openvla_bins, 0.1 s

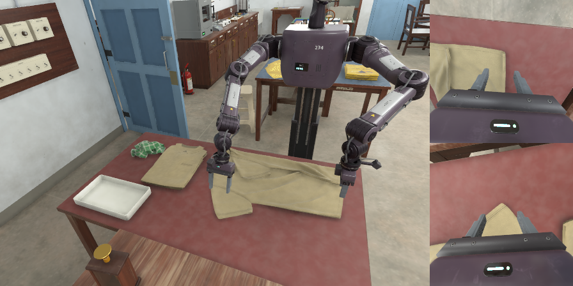R 20 193 1100, -5 96 29, -90 -17 39, 70. L 522 189 1043, 7 83 55, -38 54 -75, 55. Base. Camera 932, -7 -83 -55

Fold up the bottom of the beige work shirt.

128 133 131 128 128 128 162 128 134 132 128 128 128 129 128 128 128
